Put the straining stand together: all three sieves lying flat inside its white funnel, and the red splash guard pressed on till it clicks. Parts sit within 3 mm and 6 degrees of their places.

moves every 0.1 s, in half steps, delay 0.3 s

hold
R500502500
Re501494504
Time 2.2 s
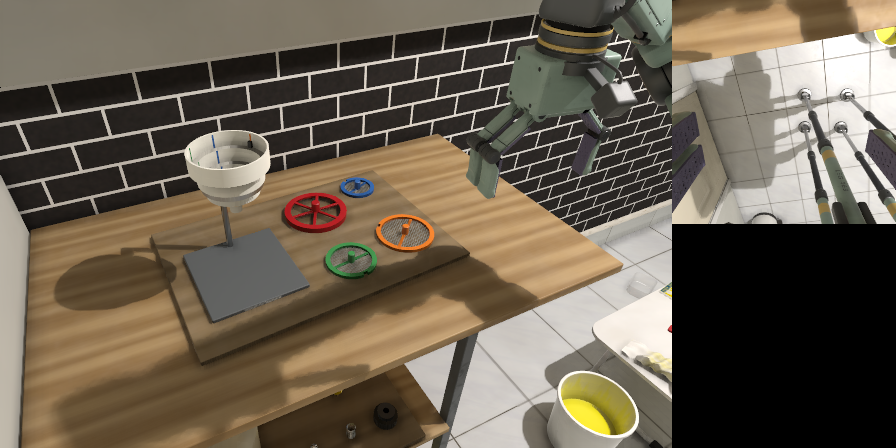C538 R555573367500600500596500528120e618555416

Re501488509
Re503484510
R500500500e504484509
Re503486508
hold
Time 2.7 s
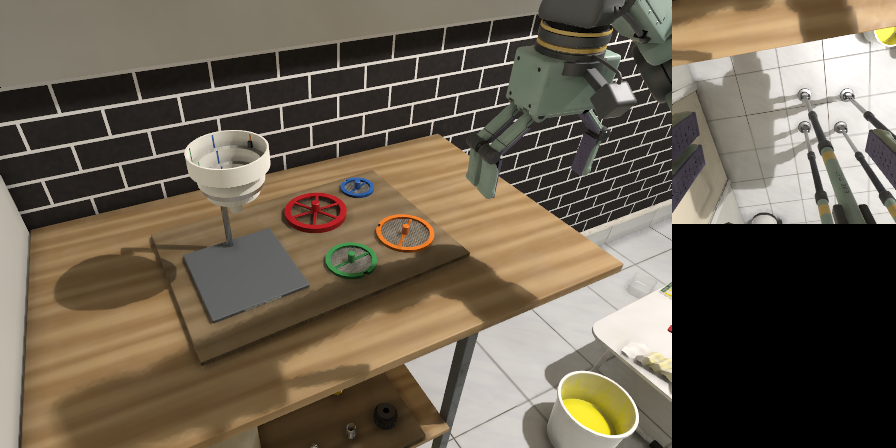C538 R555573367500600500596500528120e618553417

R500500500
hold
hold
hold
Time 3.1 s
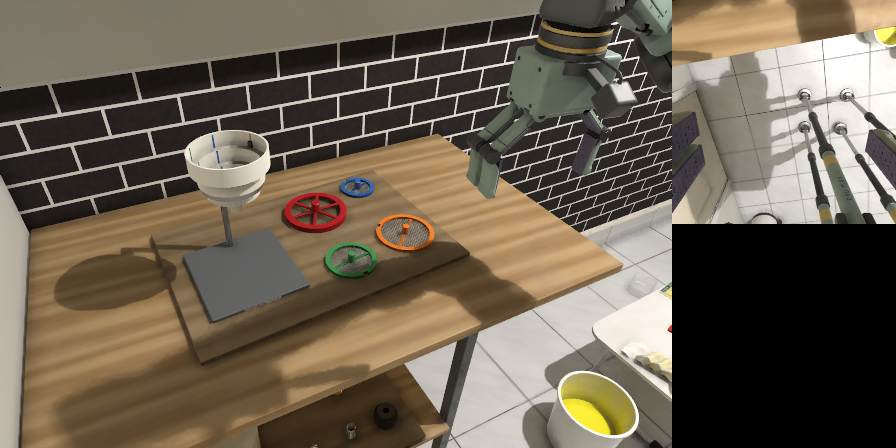C538 R556573367500600500596500528120e619551419

hold
B500502500
B501506500
B503512500
B504519500
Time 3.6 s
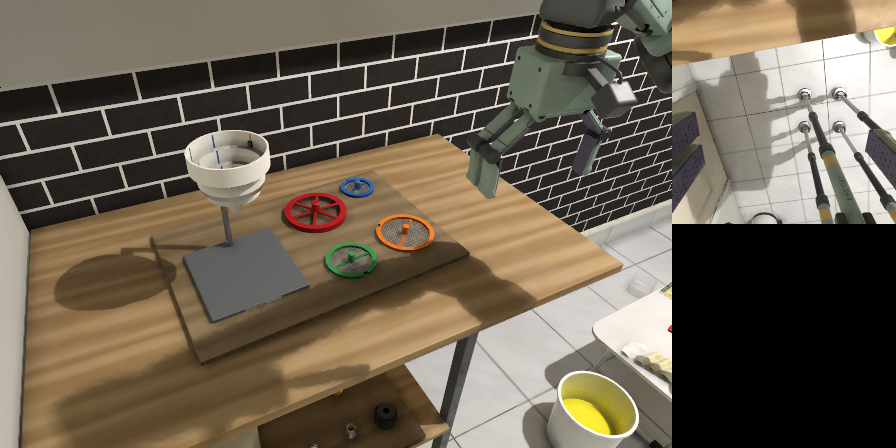C538 R556573367500600500596500528120e619551419

B505526500
B506532500
B507535500
B508538500
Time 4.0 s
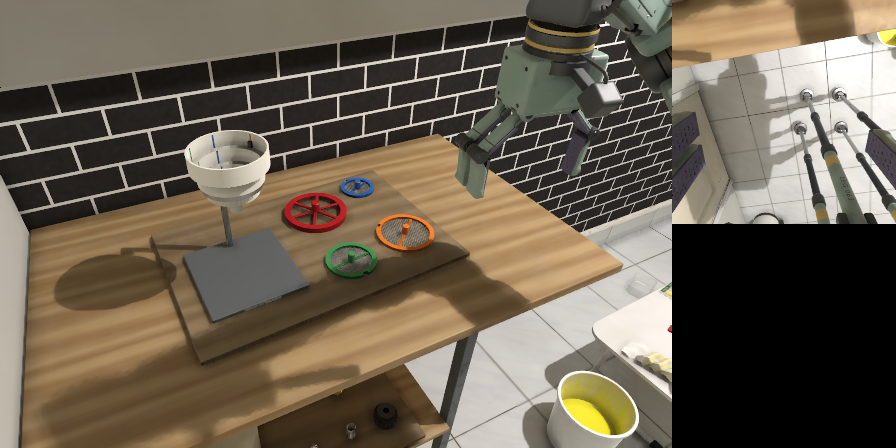C538 R551573367500600500596500528120e614551418

B508539500
B508541500
B507540500
B507539500
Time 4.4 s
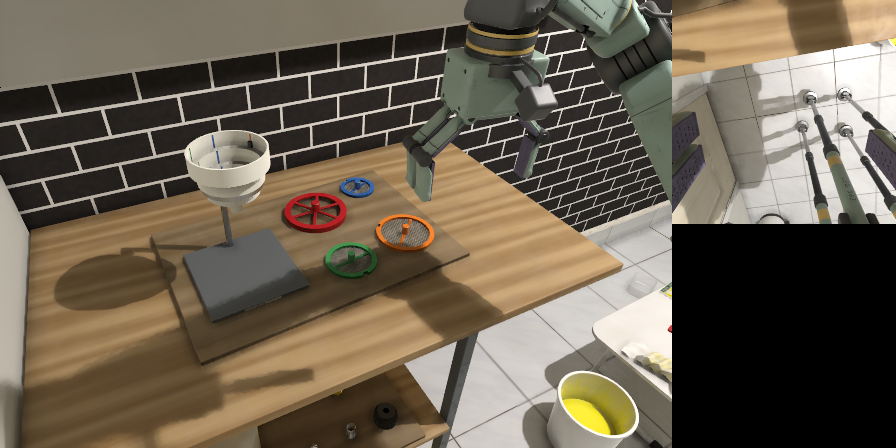C538 R538573366500600500596500528120e599551417

B507535499
B507532499
B505527500
B504521500
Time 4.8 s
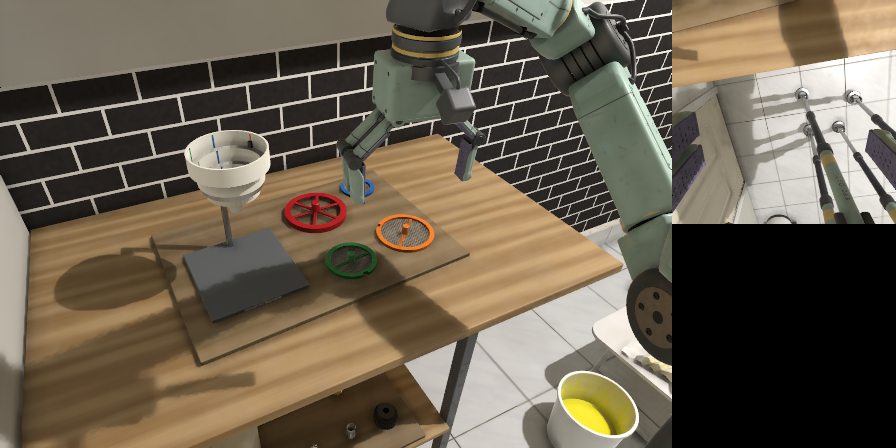C538 R520573364500600500596500528120e581551415

B503514500
B502508500
hold
hold
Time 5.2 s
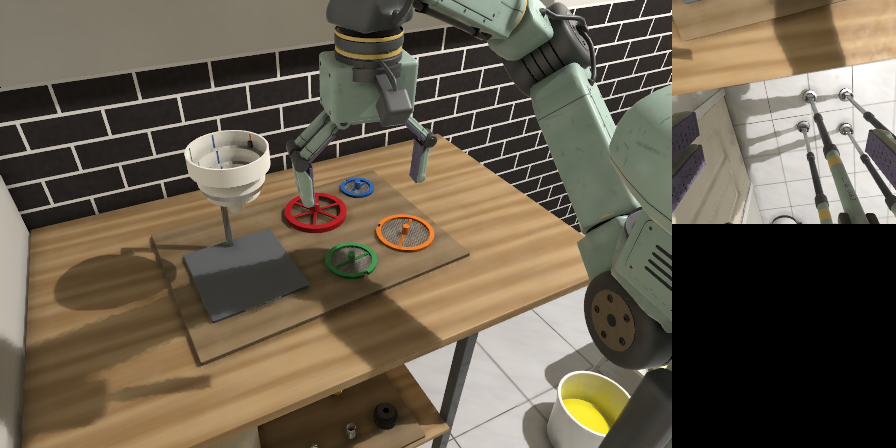C538 R506573363500600500596500528120e569551414

hold
hold
hold
R502506516500500500460
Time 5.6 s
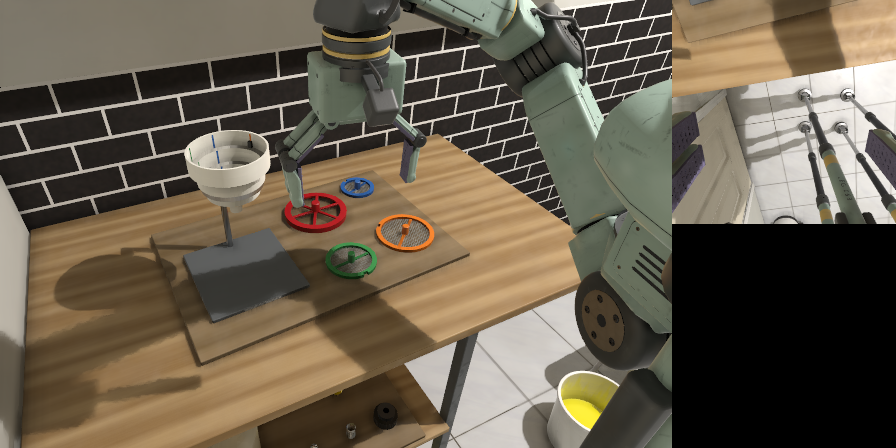C538 R504573363500600500596500528120e567551414

R503512538500500500460
R504522569500500500460
R504532594500500500460
R506538610500500500460
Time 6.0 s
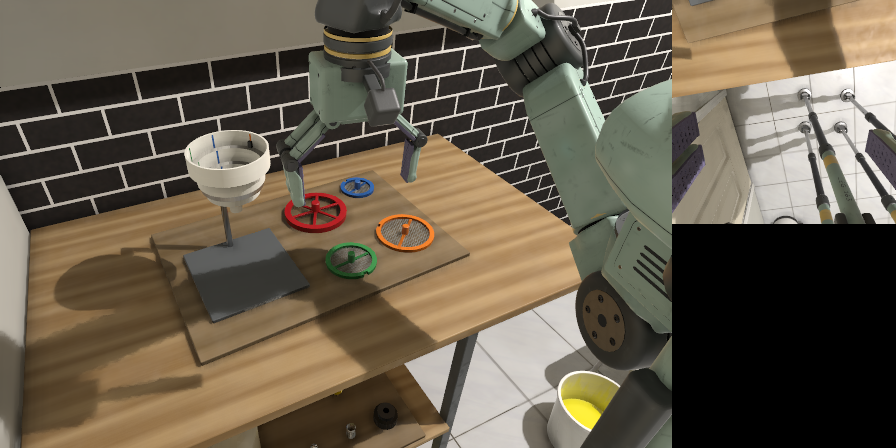C538 R504573363500600500596500528120e568552415

R507540614500500500460e559530524
R508540616502500499460e568512512
R509540617502500499460e567498503
R508542616501500502463e554510505
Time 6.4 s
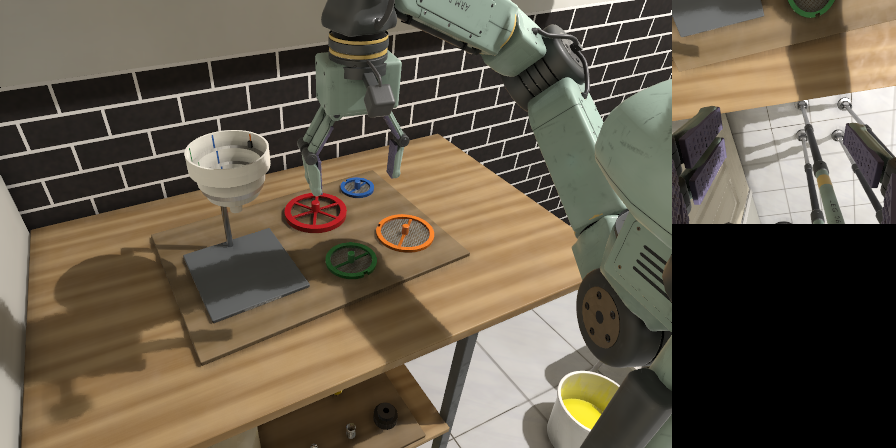C538 R505579382500600499596500528089e574561422

R507544614e539520509
R505544612e531508502
R505546615e524508502
R507546614
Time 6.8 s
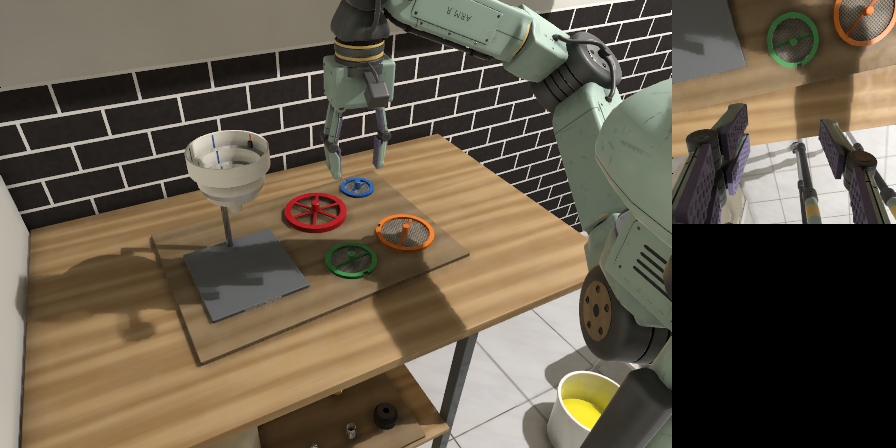C538 R506588407500600499596500528052e588563424

R507550614
R507552611
R505554612
R504556611e486512505
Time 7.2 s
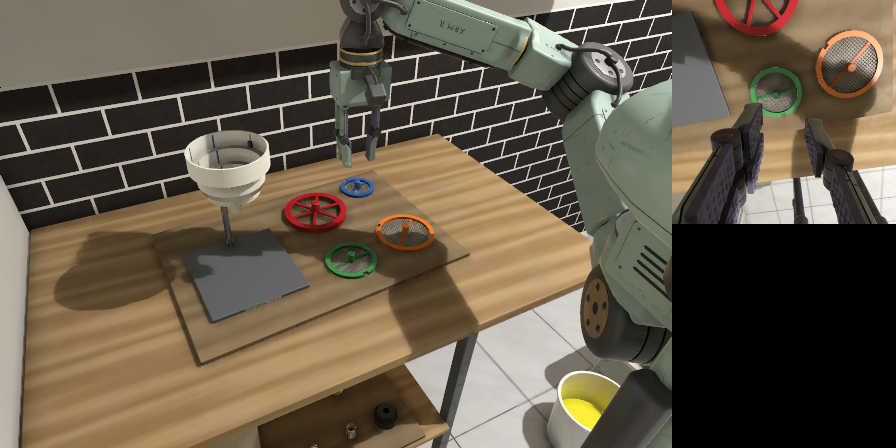C538 R508598432500600499596500528034e593568425

R503558606e482504503
R504560604
R503566599503500500500
R504576591
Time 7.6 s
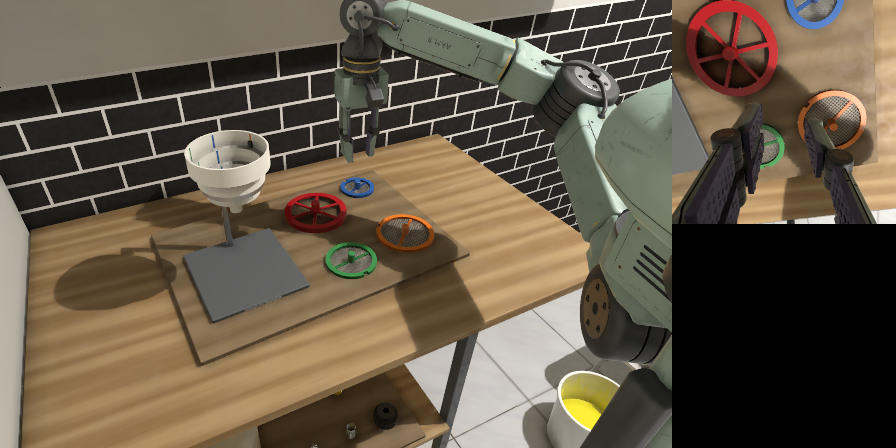C538 R509610456500600499596500528034e591574427

R502578578
R501564549
R497544522
R498524507
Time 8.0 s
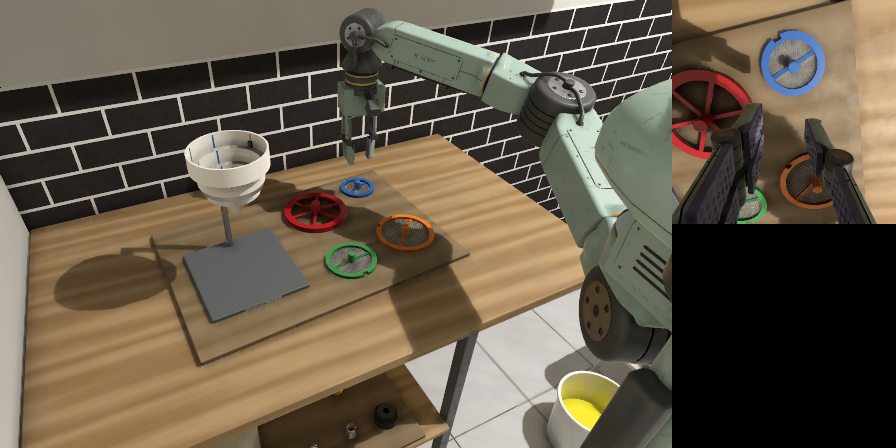C538 R511625477500600499596500528034e585580429

hold
hold
hold
hold
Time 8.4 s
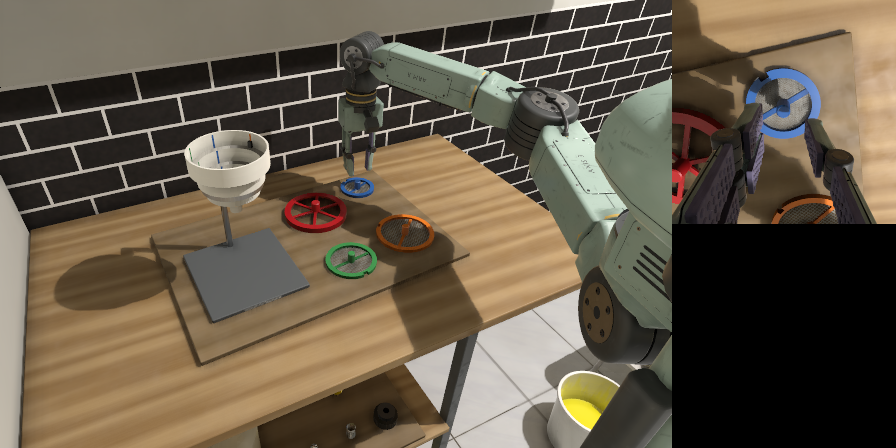C538 R511635484500600499596500528034e582585430

R498512501
R497526502
R497536502
R498538501
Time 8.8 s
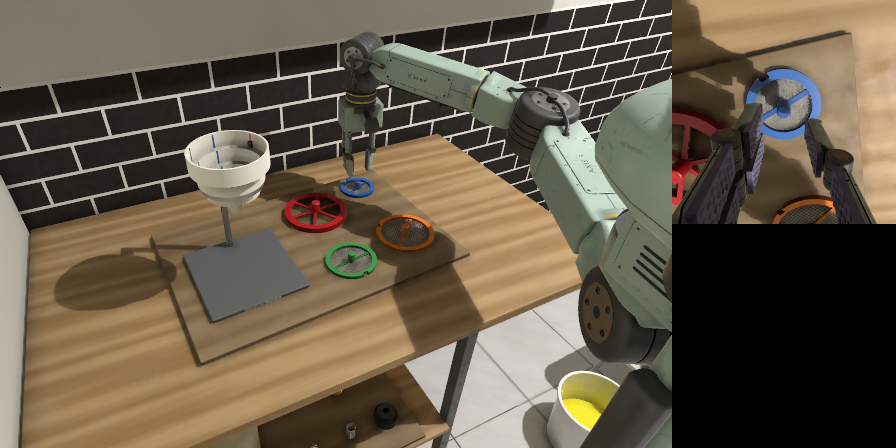C538 R511635484500600500596500528034e583585430

R500530500
R500522500500500500466
R500514500
R500508500
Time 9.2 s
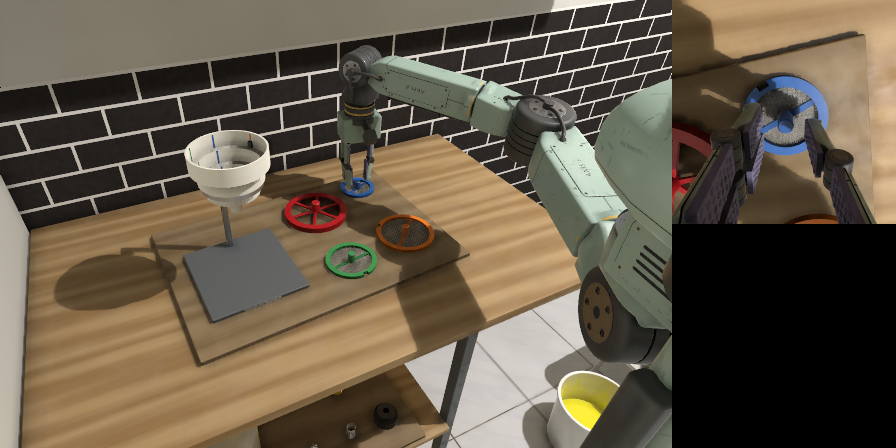C538 R510643484500600500596500528034e583589431

hold
hold
hold
hold
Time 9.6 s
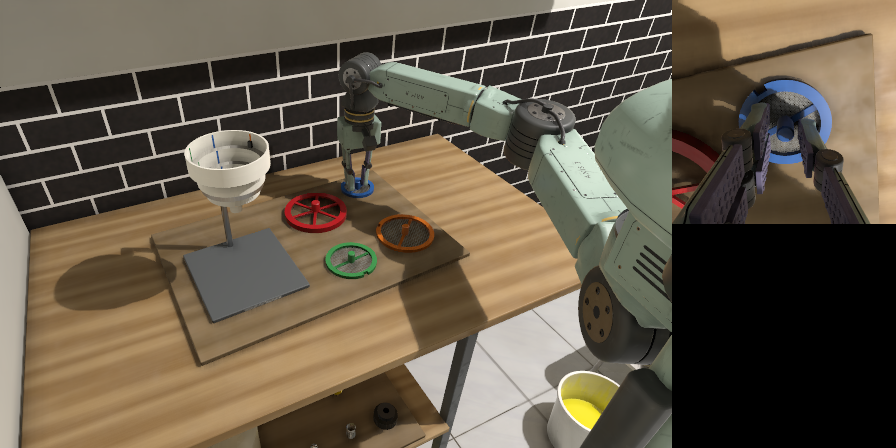C538 R510645484500600500596500528018e583590431

hold
hold
R500482500500502500500
R498460497
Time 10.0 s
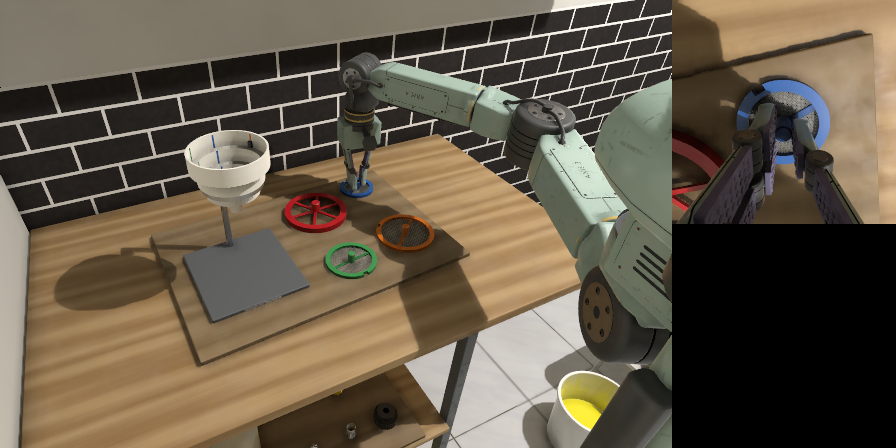C538 R510645484500600500596500528012e583590431

R491428487500504500500
R482402476500506500500
R473390463500506500500
R466394453499506498500
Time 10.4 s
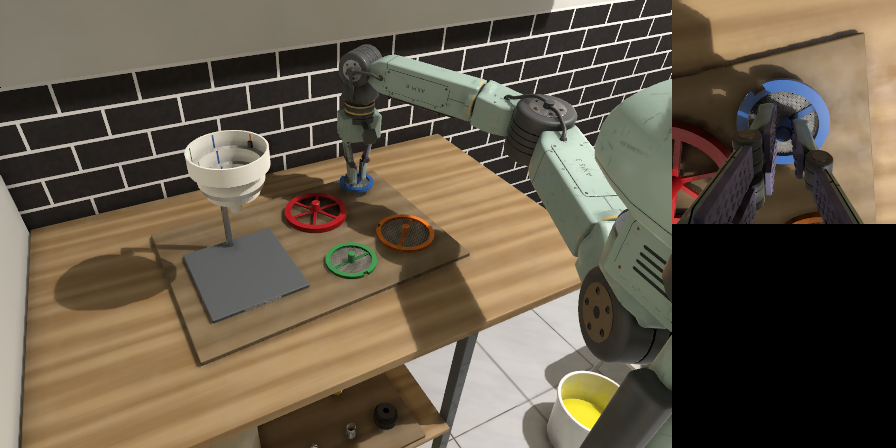C538 R510641484500600500596500527011e583588431

R460400445499506498500
R455402439500506500500
R452408434500506500500
R448410429500508500500
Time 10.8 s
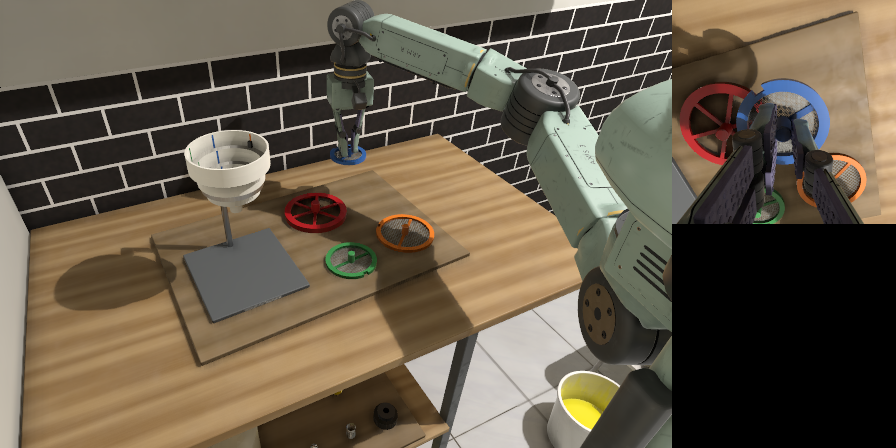C538 R503616475500600500597500522011e579577428

R447418427499508498500
R445422424500506500500
R442428421500506500500
R440432415500508500500
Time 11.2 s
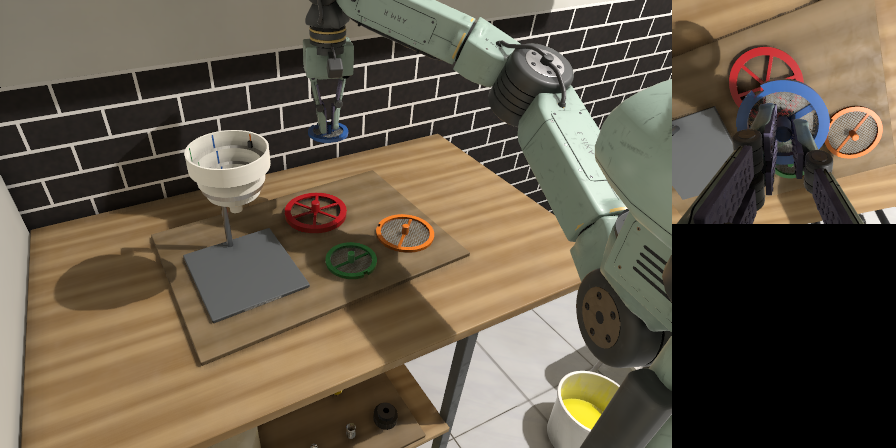C538 R493597461500600500599500517011e571567424

R438442412500508500500
R434452410500506500500
R435470411500506500500
R436490413498506501500
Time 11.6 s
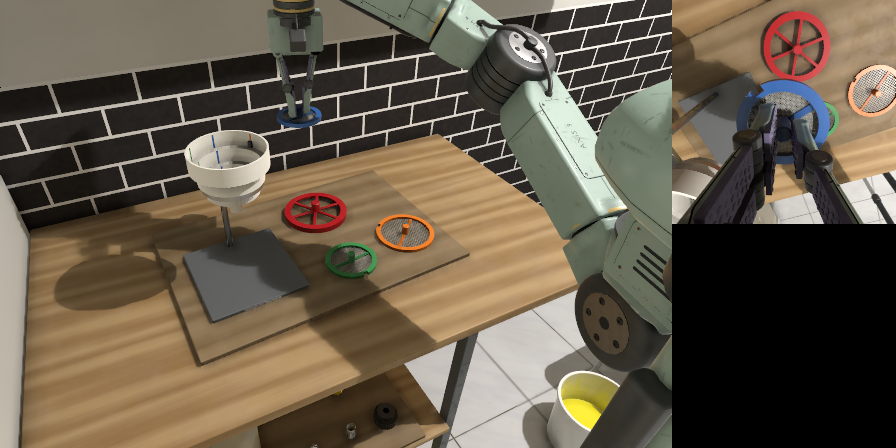C538 R480581443500600500599500512011e560558416

R434498410498506501500
R437500414500506500500
R453500433500504500500
R468500456500504500500
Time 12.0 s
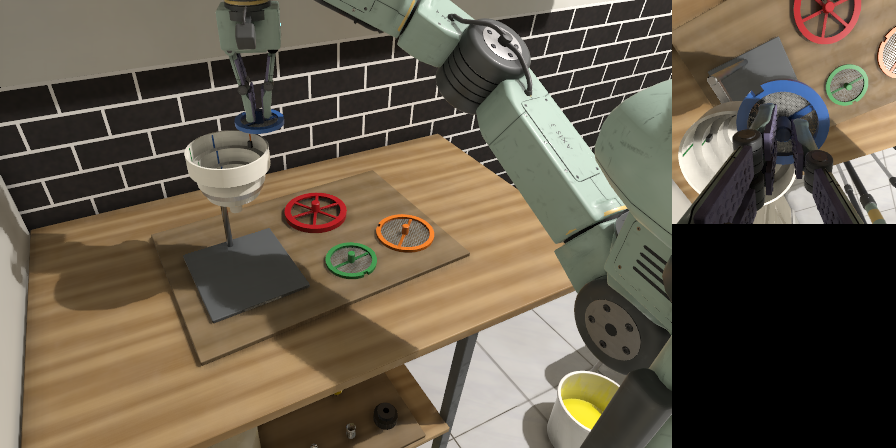C538 R466576423500600500600500507011e547554408

R486500481
hold
hold
R501500502498500501500
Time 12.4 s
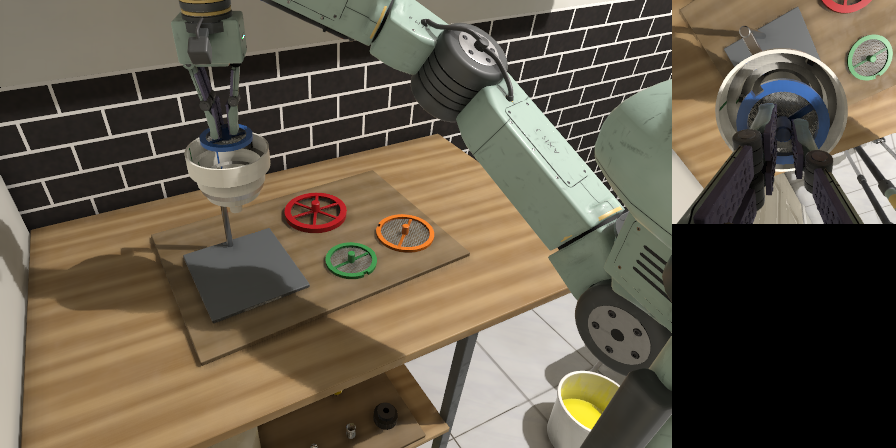C538 R457576410501600500600499504011e538554402

hold
R500502500
R500518500
R500536500500504500500
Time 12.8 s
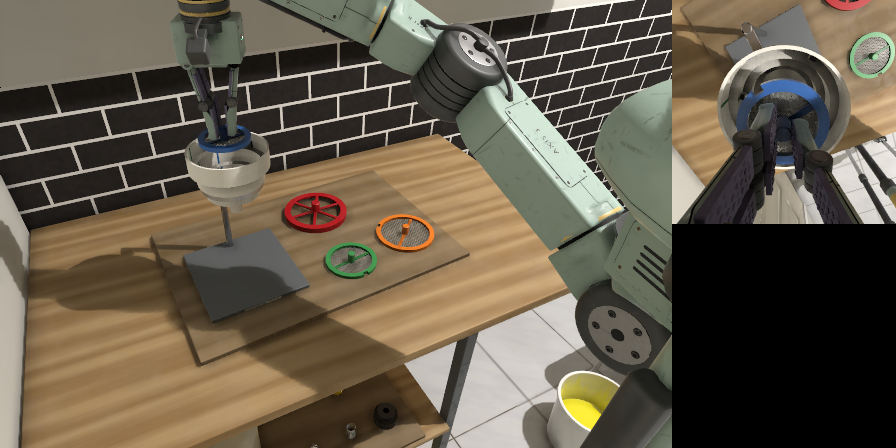C538 R457576410500600500600500504011e538554401

R500546503
R501544502500504500500
R500544500
R500542500
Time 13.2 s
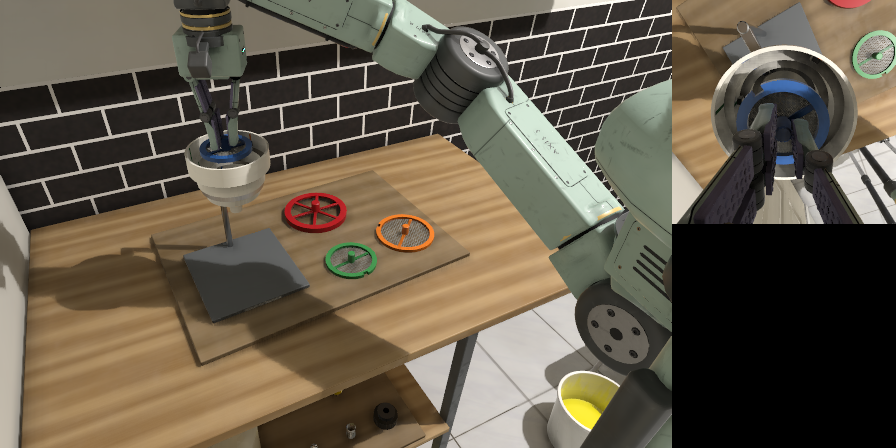C538 R457581410500600500600500502011e539556404

R501536502
R501528502
R500524500
R500526500
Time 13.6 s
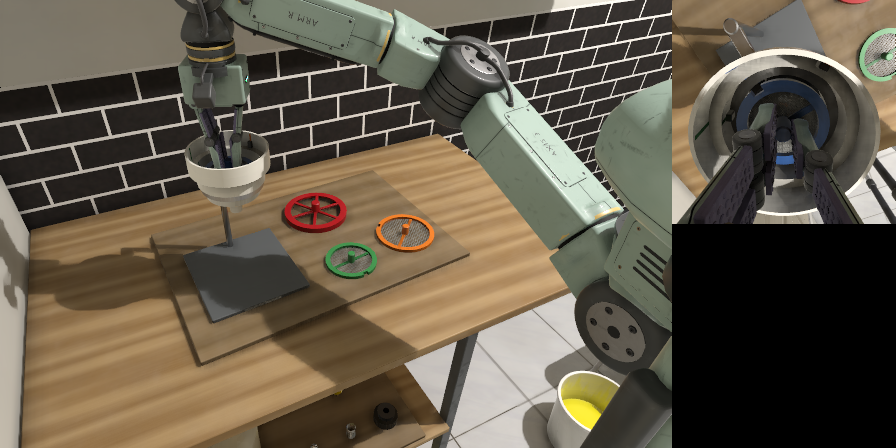C538 R457591410500600500600500501011e542560408

R500524500
R500518500
hold
R500502500
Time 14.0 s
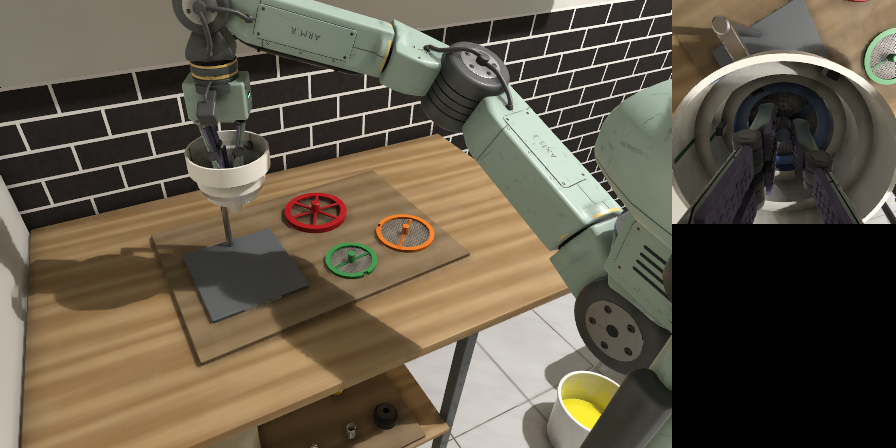C538 R457596410500600500600500501011e543562411

hold
hold
R500500500500500500517
hold
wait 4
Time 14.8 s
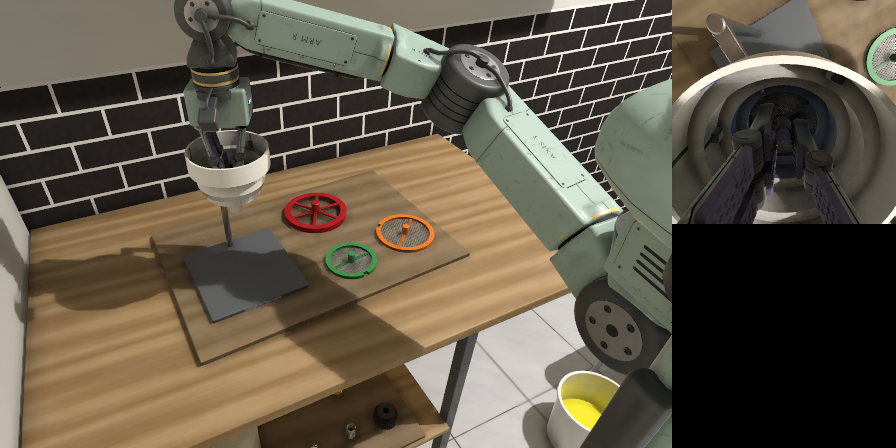C538 R457598410500600500600500501011e544563411

hold
hold
R500492500
R500476500
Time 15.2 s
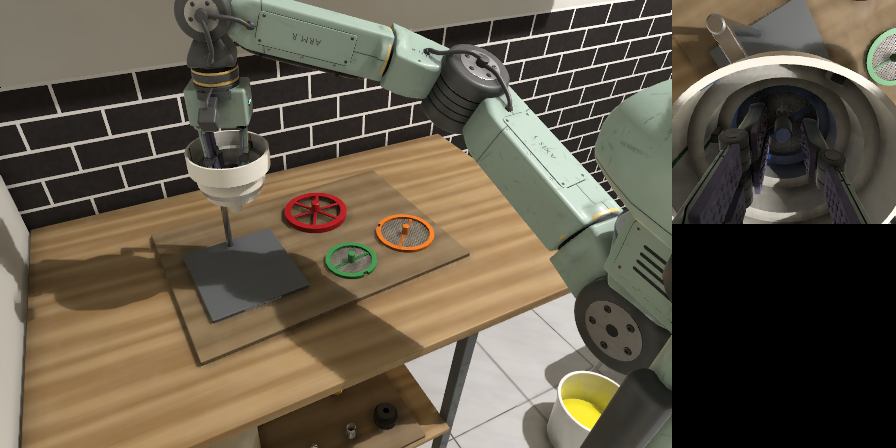C538 R457598410500600500600500501028e544563411

R502448499
R503422500
R511416502
R525432504
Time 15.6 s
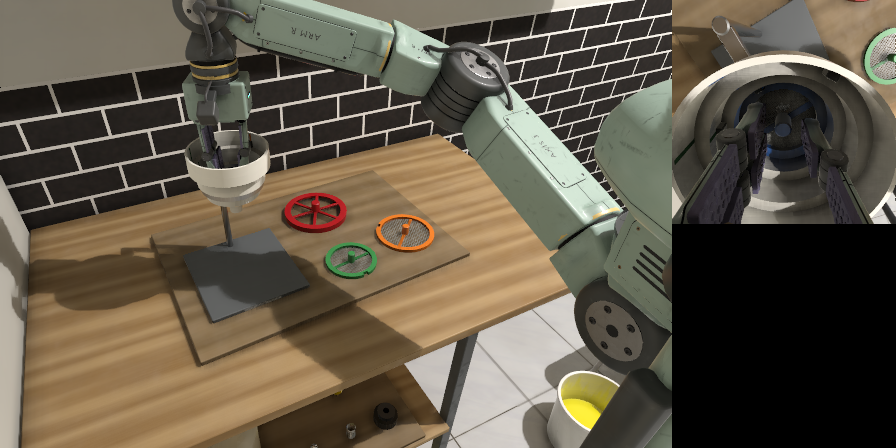C538 R457594410500600500600500501028e543562411

R547456510500500500506
R566480516
R589494520
R604508521
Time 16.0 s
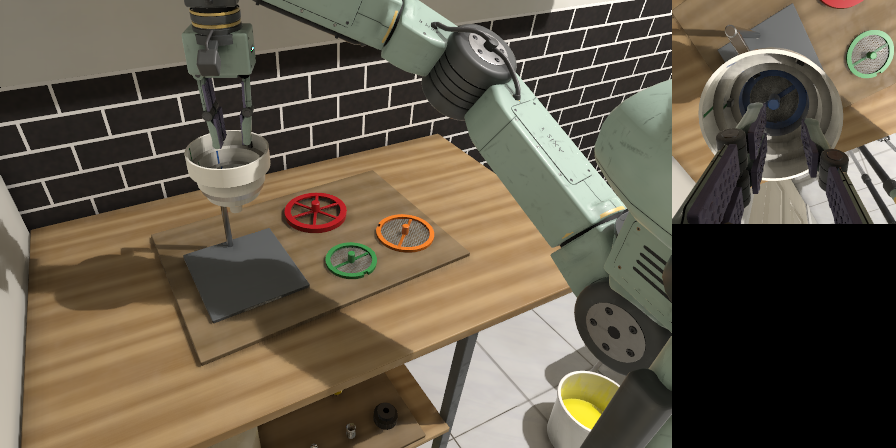C538 R461579411500600500600500501028e542555406

R614524523e621504543
R611538523
R601556520499500498500
R589576520
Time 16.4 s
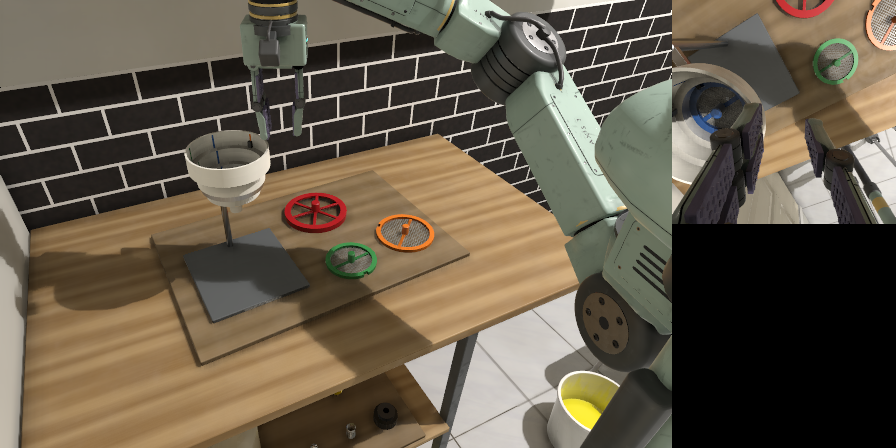C538 R481578415499600500600501501034e561554414

R568592515
R550608511
R531616505
R514618502
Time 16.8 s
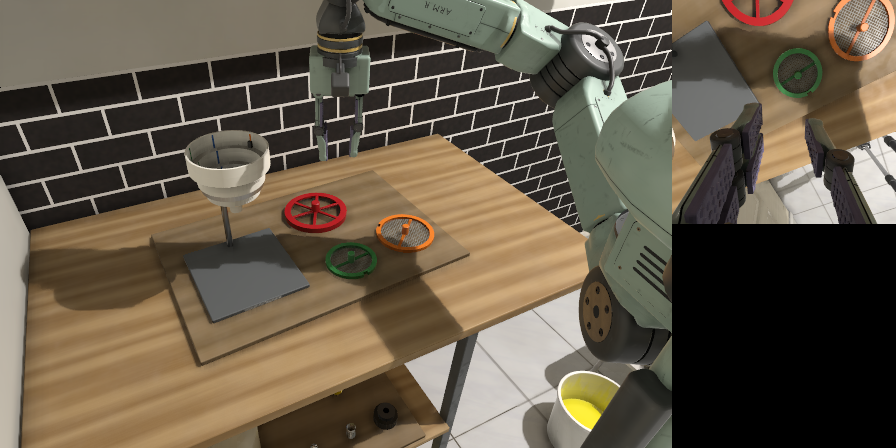C538 R501592420499600501600501501034e585559421

R503618500
R494612499
R494596499
R496564498
